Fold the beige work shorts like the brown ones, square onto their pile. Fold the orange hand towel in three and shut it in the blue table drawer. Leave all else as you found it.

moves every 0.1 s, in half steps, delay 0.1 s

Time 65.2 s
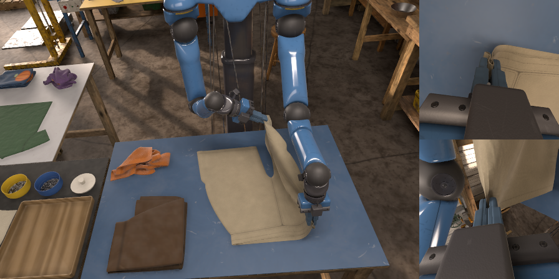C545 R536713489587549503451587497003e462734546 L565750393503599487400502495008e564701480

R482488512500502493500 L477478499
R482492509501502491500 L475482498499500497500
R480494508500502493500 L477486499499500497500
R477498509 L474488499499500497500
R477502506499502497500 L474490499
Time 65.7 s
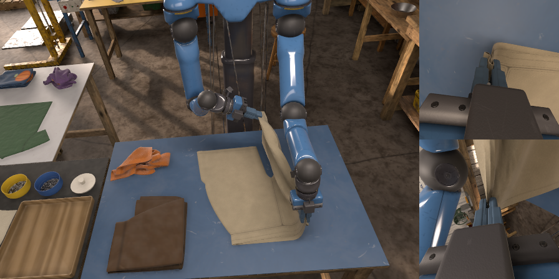C545 R531710492590543501457590498003e460735551 L560745392505599486400505495008e560700479

R474504506 L474492499499500497500
R474506506498502499500 L472492498
R472508505 L470492499497500498500
R469512506500502500500 L470494499497500498500
R468512505 L470494499
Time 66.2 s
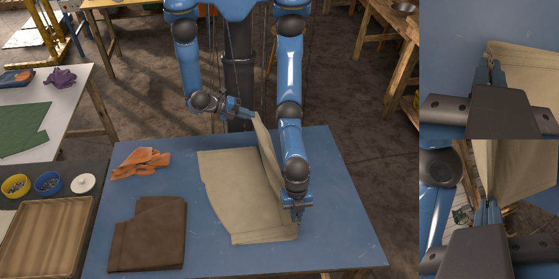C545 R523712493591542499458591498003e458736557 L551743392508599485400507495008e555699479

R469512506499502502500 L471494497498500499500
R469514506497502501500 L471494497497500498500
R468516505498502499500 L470494499
R467516502500502500500 L470496499497500498500
R467516502500502500500 L470498499
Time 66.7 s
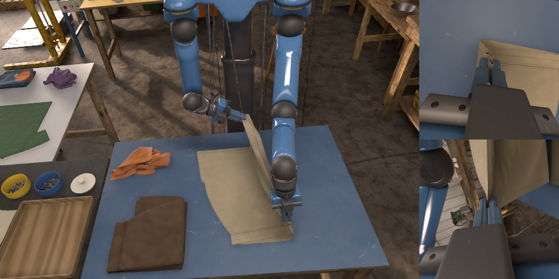C545 R515716494591542497458591497003e457736563 L544742391509598483401508494008e552698479

R469516503500502500500 L472498498499500497500
R472514502500502500500 L475496498499500497500
R484510502500502500500 L484498499
R494504501
hold
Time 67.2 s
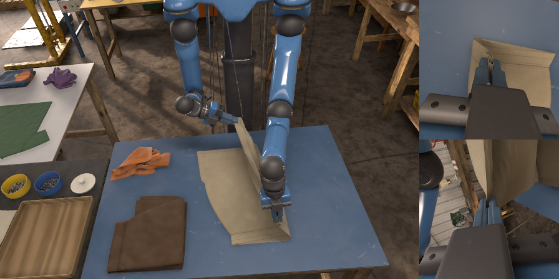C545 R508720495591542495458591498003e457735567 L536741391511598483401511495008e548696478

hold
hold
hold
hold
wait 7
R486508500 L488504499497500498500
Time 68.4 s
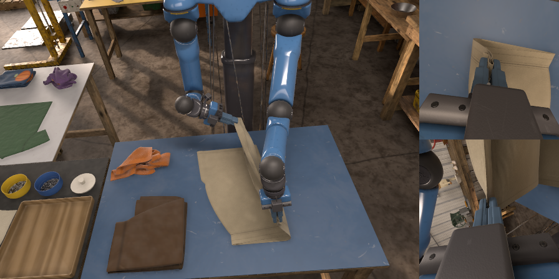C545 R508720495591542495458591498003e457735567 L537741391511598482401510495008e548696478

R472520498499502502500 L477508499
R466524496 L471510500497502498500
R465524498499500502500 L474508499495502497500
R467524499498500503500 L477510499
R471526500 L477510499497500498500
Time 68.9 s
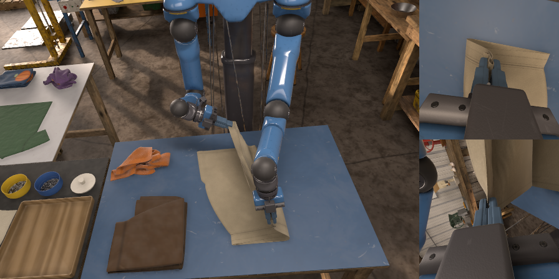C545 R501725494590543493457590498003e458735569 L531743391513597479401512495008e545697479

R471526500501502503500 L477510499497500498500
R472526498501502503500 L478512500497500498500
R472526498498502503500 L477510499495502497500
R474528499 L478512500
R474528499499502502500 L481512499497500498500
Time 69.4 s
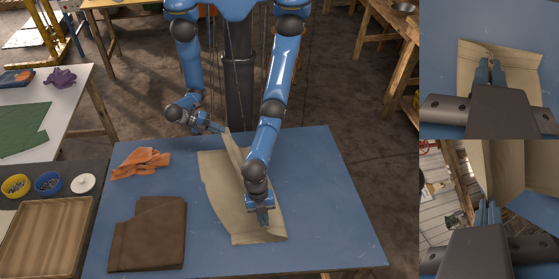C545 R493732493589545492455589497003e460735570 L525747390515596476401514495008e541696480

R476528500 L484512499497500498500
R478528500501500503500 L484514499497500498500
R478530500499500504500 L484514499496500499500
R478530500499500504500 L486514500496502499500
R480530501499500504500 L486514500497502498500
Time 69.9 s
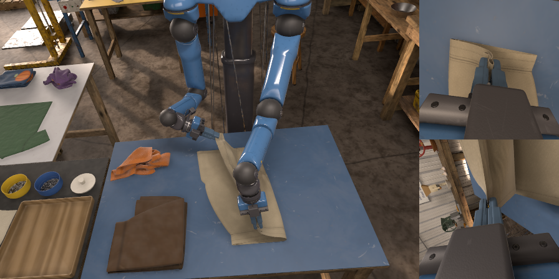C545 R486740493588547490453588497003e461735571 L520751390517595474401516494008e538695481

R480532501499500504500 L487514498495500497500
R480532501499500504500 L487514498
R480532501 L488518499497502498500
R482534502502500504500 L489516498497502498500
R484534502501500506500 L491518499497500498500
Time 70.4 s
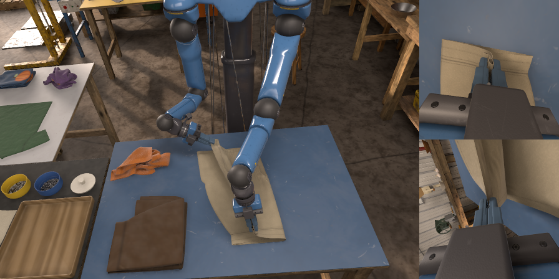C545 R480750493586550490450586497003e461735571 L516756390519593470402518495008e535695481

R487530501 L491514499496500499500
R492520502 L494508501
hold
L500500500
hold
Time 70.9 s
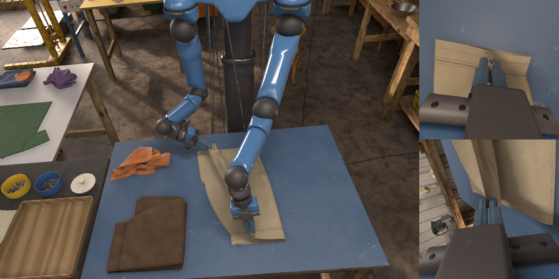C545 R478756493585552490448585497003e462735571 L515758390519593468402519495008e534695482

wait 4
R502498501 L503500499 B500499500
R504498501 L506500499 B500498500
R507500500 L507500500 B500497500
R509500501 L509498501 B501495500
R511500502 L512498501 B501494500
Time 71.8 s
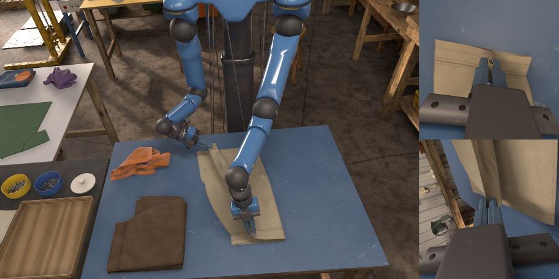C545 R478756493585552490448585497003e461735571 L515759390519593468402518495008e534695482

R512500501 L513500499 B501493500
R514498500 L513500499 B501493500
R516498501 L516498501 B501492500
R518500502 L519498501 B501491500
R521500502 L522500500 B501490500
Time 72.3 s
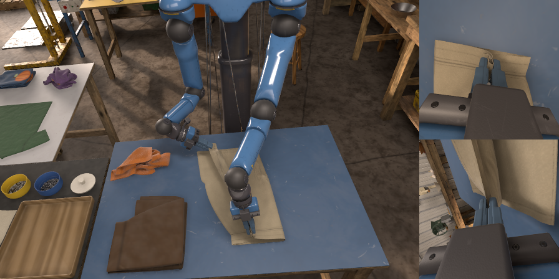C545 R478756493585552490448585497003e457735573 L515758389519593468402519495008e533698483

R521498502 L522500500 B501489500
R521498502 L522498500 B501488500
R523500501 L525498502 B502487500
R526500501 L528500502 B502487500
R528500502 L527500499 B502486500
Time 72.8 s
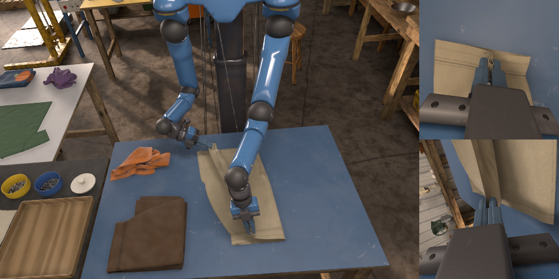C545 R478756493585552490448585497003e449734576 L515758390519593468402518495008e529702484

R528500502 L529500500 B501486500
R528498502 L530498501 B501485500
R529498503 L530498501 B502485500
R530500501 L530498501 B502484500
R530500501 L530500501 B502484500
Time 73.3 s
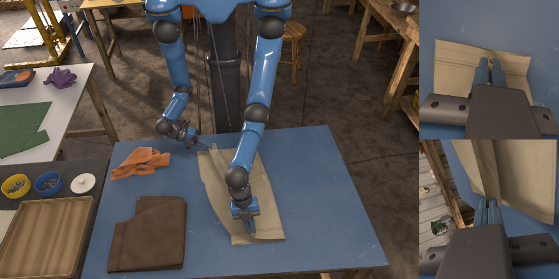C545 R478756494585552490447585497003e439734578 L515758390519593468402518495008e525705485

R530498501 L532500500 B502483500
R532498503 L533500501 B502483500
R532500503 L533500501 B502483500
R532500503 L533500501 B502484500
R533498501 L533498501 B502484500
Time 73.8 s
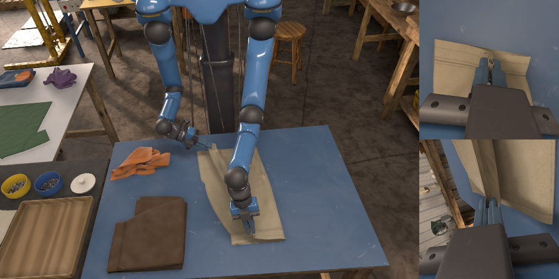C545 R477756493585552490448585497003e429734579 L514759390519593468402518495008e521707486

R533498501 L533500501 B502483500
R532500503 L533500501 B502483500
R529500503500500500500 L530498501499500497500 B502484500
R529498503 L530498501 B502484500
R530498501 L530498501 B501484500
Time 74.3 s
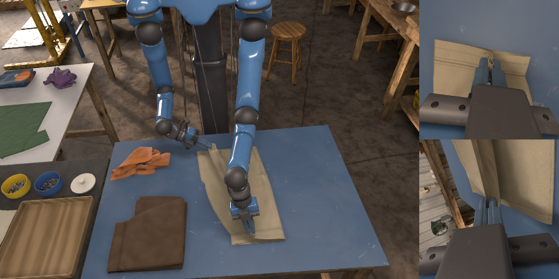C545 R477756493585552490447585497003e415734578 L514758390520593468402519495008e515710487

R530500501 L530500501 B501485500
R528500502 L529500500 B502486500
R528498502 L528500502 B502486500
R526498501 L526500501 B502486500
R523500501 L526500501 B501487500
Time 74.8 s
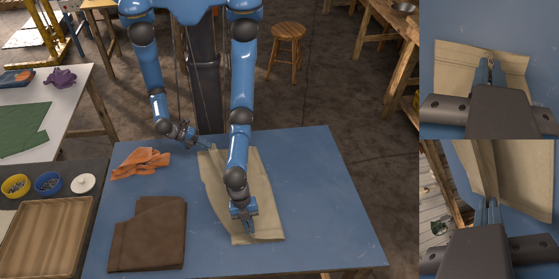C545 R477756494585552490447585497003e405734575 L514759390520593468402519495008e510711488

R522500503 L524498500 B501488500
R522498503 L523498501 B501489500
R521498502 L521498502 B502490500
R519500501 L519500501 B501491500
R517500500 L517500500 B501491500
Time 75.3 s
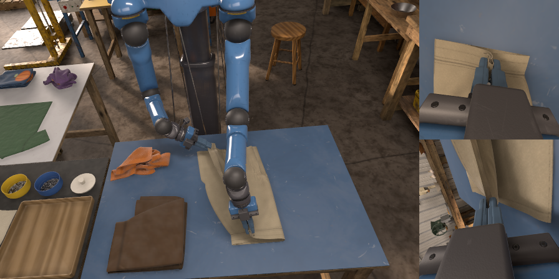C545 R477756494585552490447585497003e399734574 L514758390520593468402519495008e507711488

R514498500 L516500498 B501492500
R512498501 L513498499 B501493500
R511500502 L512498501 B500494500
R511500502 L509498501 B500495500
R508500503 L507498500 B501497500
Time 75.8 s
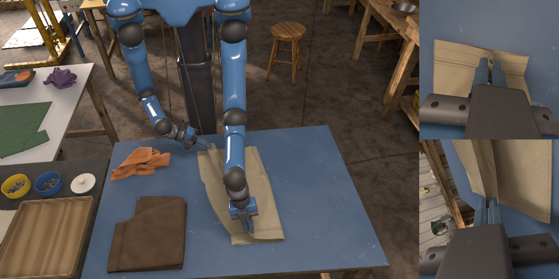C545 R476756494585552490447585497003e394735572 L513759390520593468402519495008e505712488

R504500501 B501498500
L503500499
hold
hold
hold
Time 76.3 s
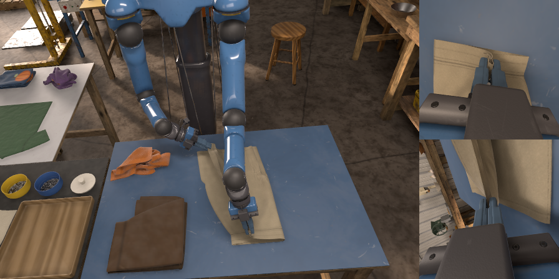C545 R477756493585552490447585497003e394735571 L513758389520593468402519495008e504712488

hold
hold
R497502501 L498502499500500490500
R494506501 L497502501497502479500
R494508501 L497502501498502474500
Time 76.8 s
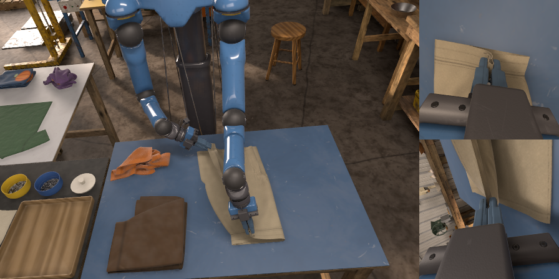C545 R477756493585552490447585497003e394735571 L513759390523592468403522495008e504712488

R494506501 L497504501499502473500
R494506501 L496504499498502474500
R494508501 L497504501498500474500
R494508501 L497504501500500476500
R494508501 L497504498500502476500
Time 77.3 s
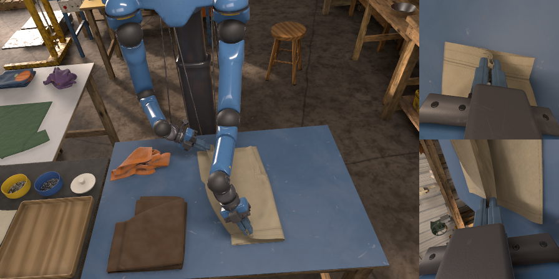C545 R475758493585552490448585497003e394735572 L513760390544583466411545496009e498712489

R493506500 L498504499498502474500
R493506500 L497504501498502474500
R494506501 L497504501500502476500
R494506501 L496502499500502476500
R494506501 L497504501498502474500
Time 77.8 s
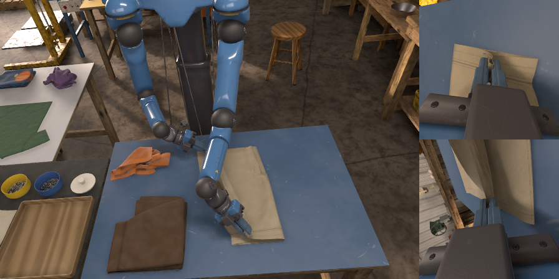C545 R473760493585552490447585497003e394734573 L512761390562571465424565497009e493710488

R494508501 L498504499498502474500
R494508501 L498504499500502476500
R494506501 L496504499499502477500
L497502501500500486500
L500500500501500496500
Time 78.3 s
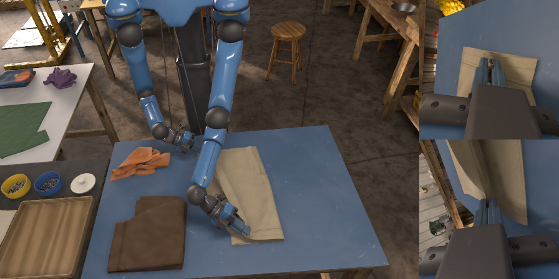C545 R472762493585552490448585497003e394734574 L511763390576554463441581497009e487704484

R499500502
hold
hold
hold
hold
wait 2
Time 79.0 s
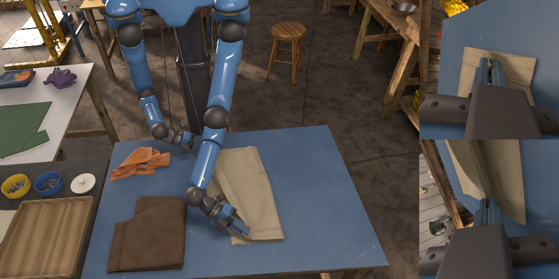C545 R472763493585552490448585497003e394734574 L511763390577553463443582497009e487703483

hold
R502498501502500501540 L503496499500500500540
R502494501502500501540 L504494501500500500540
R504492501500500500540 L504492501498500499540
R504490501500500500540 L504490501498500499540
R504488501500500500540 L506490502500500500540
R504486501500500500540 L506488502500500500529
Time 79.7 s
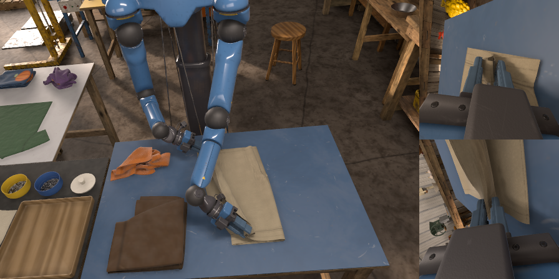C545 R472761494585553490447585498018e394734574 L512761390577552463443582497031e488705484

R504484501500500500528 L506486502
R504484501 L505486503
R503490502
L500496500
L500498500
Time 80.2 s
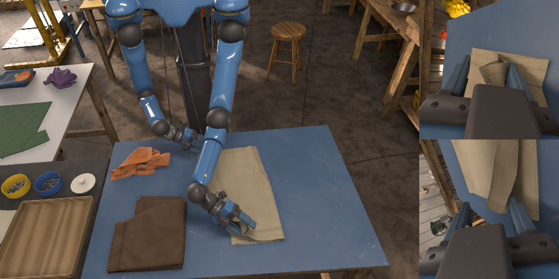C545 R474758494585553490447585498060e394734573 L513758390577552463443582497060e489707486

hold
hold
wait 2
R488498499499500502500 L487498498501502503500
R477498499 L474498499499502504500
R471498500499500504500 L470498499
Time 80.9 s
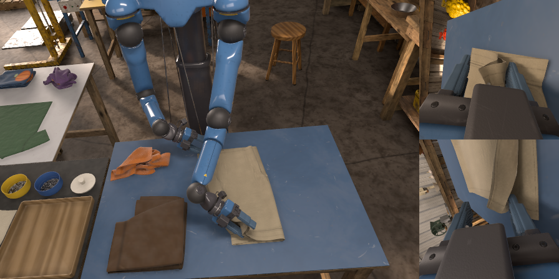C545 R473758494584553490447585497060e394734573 L512758390576553463442582497060e489707486

R471498500 L471498500498500503500
R475496498499498504500 L473496501499502504500
R477496499499498504500 L474498502499502504500
R478494500499500504500 L477496501499502504500
R478494500 L477496501
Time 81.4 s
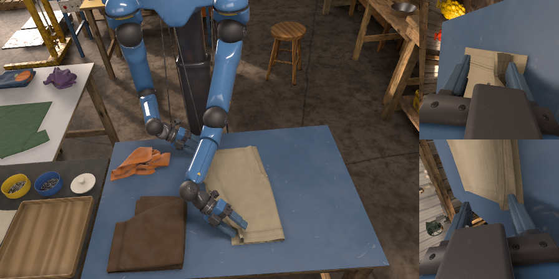C545 R465757493582556491443582496060e395734575 L504757390574555461439579497060e485707487

R479492498501500503500 L477496501498502503500
R481492499499500504500 L477494501498502503500
R481494499499500504500 L481494504499500504500
R483492500499500504500 L482492502498500506500
R484490499499500509500 L483492503499500512500
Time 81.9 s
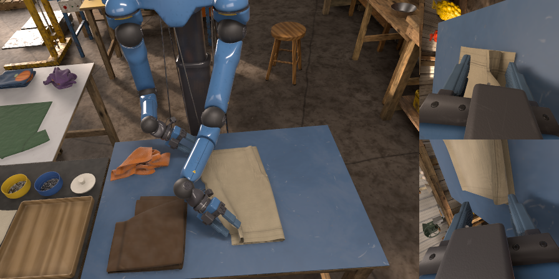C545 R459755493580559490441581496060e396734576 L498756390572557460436577497060e483707487

R487490498501500513500 L482488505500500517500
R487486498500500514500 L484484506501500520500
R487484498499500516500 L486484507501500520500
R487482498499500516500 L487480508498500521500
R489480498500500514500 L486476510498498521500
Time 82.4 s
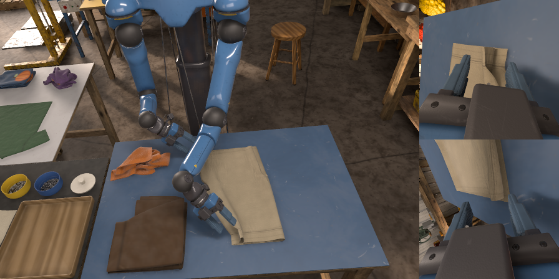C545 R455751493572569490431572496060e396735573 L493752392560569460424565497060e485711491

R491480499500500514500 L488476511501498520500
R491480499498500513500 L490476508500500517500
R494488498 L494484505499500512500
R498496499501498503500
R500500500
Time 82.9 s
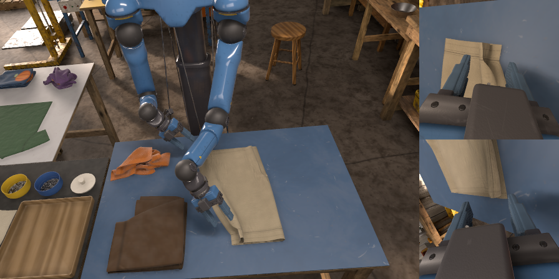C545 R453747492565575489424565496060e397735569 L490747394550577460415553496060e487713493

R500500500500500500500
R506500502 L506500499
R529500503500500507500 L535500495508496503500
R554502503502500516500 L566500492513492506500
R565504501503498517500 L577502490513492509500
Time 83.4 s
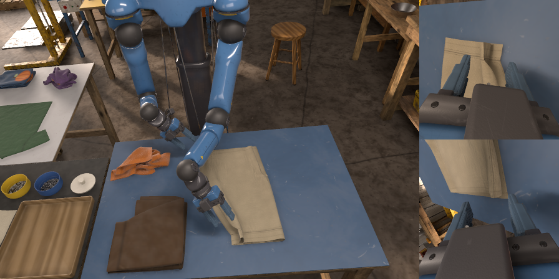C545 R455747492563577490422563495060e397735567 L493747394550578462415552496060e488712491

R565506501503498517500 L573504489515492510500
R557506502502498518500 L564504491516492508500
R549508502503498517500 L556502492514492507500
R542508502502500516500 L547504495514492507500
R538508504502500516500 L540506498514492507500
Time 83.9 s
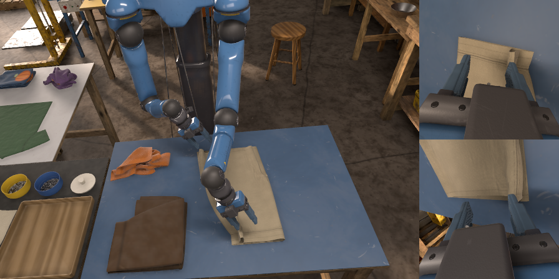C545 R472749493549587493413549496060e402736555 L512748391545586477411545496060e497706483

R534514504 L533510498508494506500
R529520500 L526518498
R526526501500500500500 L523526499
R524530504 L522532500
R521532502 L519534501
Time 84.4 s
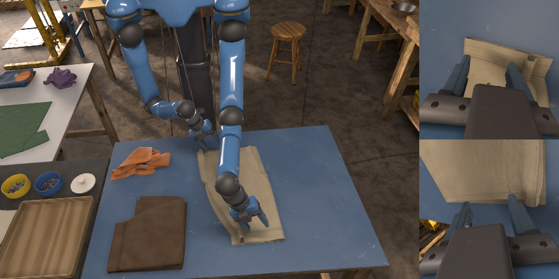C545 R481754493542590493409542496060e407735550 L521752390542589485409542495060e502701479

R518532502 L514534500
R513526502 L510528500
R507518500 L506520499
R498512499 L498512499
R492508502 L492506502
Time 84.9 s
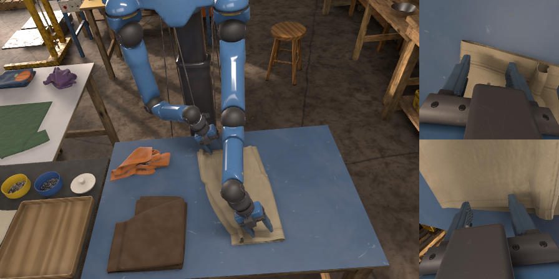C545 R485762493542590493409542496060e407735551 L525761390542589485409542495060e503701478

R486506500 L483502500
R481504499 L478504500
R478502500 L478502497
R478502500 L477502499
R479500498 L477500499
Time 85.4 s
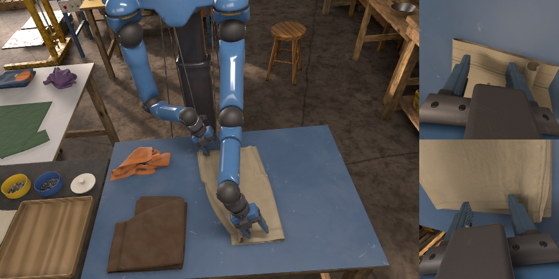C545 R481763493543590493410542496060e404735554 L520762390543589485410542495060e501700478

R481500499 L478502500
R481500499 L478500500
R481500499 L478500500
R481500499 L477500499
R481500499 L477500499
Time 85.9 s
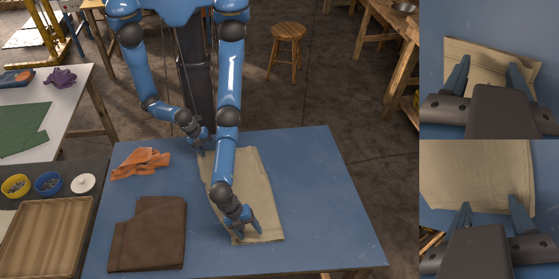C545 R476763493543590493410542496060e402736555 L514763389543589485410542495060e498699477

R479500498 L477500499
R478500500 L477500499
R480500501 L477500499
R481500499 L478500500
R484500499 L480500501
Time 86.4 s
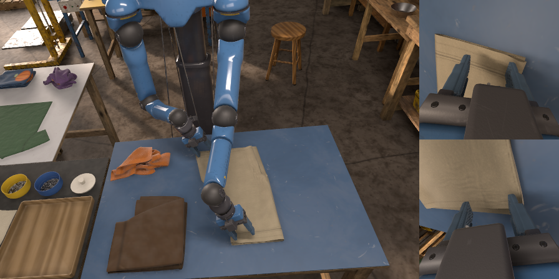C545 R470764493543590493410542496060e400736558 L508763389543589485410542495060e495696476

R484500499 L481498499
R483500500 L481498499
R484498502 L484498499
R487492498 L486494500
R486486495 L486486503
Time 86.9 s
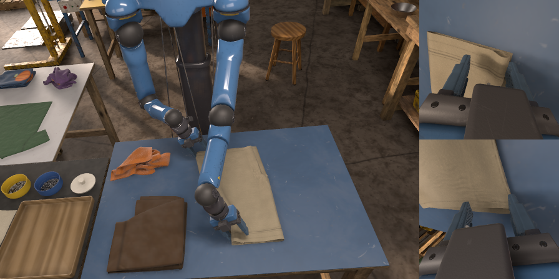C545 R465763493543590494410542496060e399736560 L502762389543589485410542495060e492694475

R487474494 L487476505
R490464493 L488466507
R491458492 L490460508
R493460493 L491460506
R495474497 L495476504
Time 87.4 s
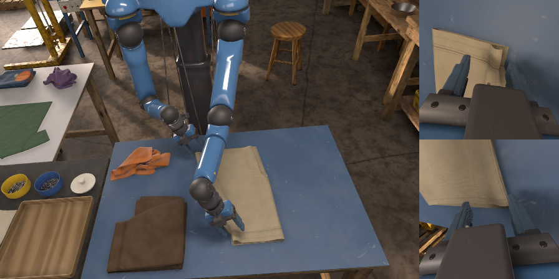C545 R462756491543590493410542496060e400736557 L499755390542589485409542495060e491697477

hold
L501500503
hold
hold
R502496489498488503500 L522494517495488504500
